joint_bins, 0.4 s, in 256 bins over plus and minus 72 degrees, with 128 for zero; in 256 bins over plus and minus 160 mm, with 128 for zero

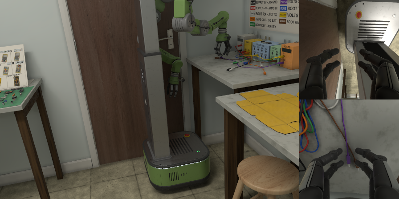R joints -38 -7 68 41 134 128 -16, 434 77 889, 0 -1 -100, -99 -14 0, 30, tips 19 -23 146, 18 23 146, -18 23 147, -18 -23 147. L joints -9 -37 -6 97 159 81 -105, 56 192 600, -25 0 -97, 0 -100 0, 50, tips 18 33 146, 18 -33 146, -18 -33 146, -18 33 146. Torso joints 747. Base. Camera -407 -1714 1305, 14 93 -35, 98 -19 -10

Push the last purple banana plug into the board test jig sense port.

114 156 112 103 106 131 133 27 128 135 126 128 119 125 128 118 125 128 138 125 127 128 128 128 128 128 129 102 128 128 128 128 128 128 128 128 128 128 128 128 128 128 128 128
